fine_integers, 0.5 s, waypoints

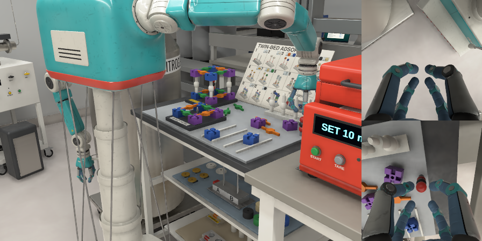R 402 -576 970, 1 -1 -100, -93 -36 0, 38, tips 0 -26 123, 26 0 123, 0 26 123, -26 0 123. L 82 341 532, 0 0 -100, 0 -100 0, 20, tips 0 17 123, 17 0 123, 0 -17 123, -17 0 123. Base. Camera -755 -1005 1361, 71 62 -34, 64 -76 -4
40208,-57599,96986,25885,-17771,146,3842,0,-2607,12334,2579,0,12324,0,2575,12306,-2621,0,12340,8177,34123,53244,-31412,-3,32,1992,0,1681,12311,1677,0,12318,0,-1651,12322,-1676,0,12319,0,0,0

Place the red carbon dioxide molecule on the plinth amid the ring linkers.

40048,-57420,95215,25881,-17766,164,3296,0,-2486,12333,2473,0,12325,0,2469,12307,-2492,0,12341,8165,34124,53240,-31412,-2,29,1985,0,1687,12311,1708,0,12331,0,-1640,12347,-1708,0,12332,-13,0,0
